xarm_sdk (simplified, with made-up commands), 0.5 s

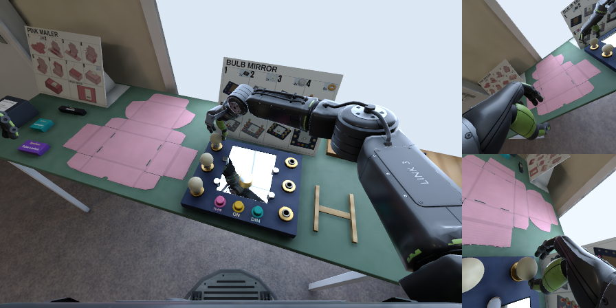R 611 52 86, -1 0 -100, 74 67 -1, 46, tips 13 15 124, 23 75 126, 6 77 125, -10 40 66, -22 39 59. L 361 485 309, 1 -1 -100, -98 19 -1, 45, tips 15 -16 125, 24 -77 125, 6 -77 125, -10 -40 66, -22 -39 59. Base. Head 0 52. Camera 98 3 611, 62 0 -79, 0 -100 0
right.set_servo_cartesian([611.0, 52.1, 86.2, -179.3, -0.4, 132.1])
right.set_gripper_position(405)
right.move_thumb(12.8, 15.3, 124.4)
right.move_index(23.3, 74.9, 125.6)
right.move_middle(6.0, 77.1, 125.4)
right.move_ring(-9.8, 40.3, 66.1)
right.move_little(-21.5, 39.5, 59.4)
left.set_servo_cartesian([361.1, 485.0, 309.2, -179.5, -0.3, -100.8])
left.set_gripper_position(402)
left.move_thumb(15.2, -16.4, 124.6)
left.move_index(24.1, -76.9, 124.9)
left.move_middle(6.3, -76.9, 125.2)
left.move_ring(-9.8, -40.3, 65.6)
left.move_little(-21.6, -39.3, 59.2)
base.move(0.0, 0.0, 0.0)
head.move(0.0, 51.7)

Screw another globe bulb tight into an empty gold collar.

right.set_servo_cartesian([583.4, 86.2, 86.8, -179.5, -0.3, 132.1])
right.set_gripper_position(395)
right.move_thumb(17.0, 18.0, 124.4)
right.move_index(23.3, 77.1, 125.6)
right.move_middle(5.9, 77.7, 125.4)
right.move_ring(-9.8, 40.3, 66.2)
right.move_little(-21.3, 39.5, 59.4)
left.set_servo_cartesian([360.4, 484.1, 309.6, -179.5, -0.4, -100.9])
left.set_gripper_position(398)
left.move_thumb(15.5, -16.7, 124.4)
left.move_middle(6.3, -76.4, 125.1)
left.move_ring(-9.8, -40.8, 65.1)
left.move_little(-21.4, -39.3, 58.9)
base.move(0.0, 0.1, 0.0)
head.move(0.0, 51.6)
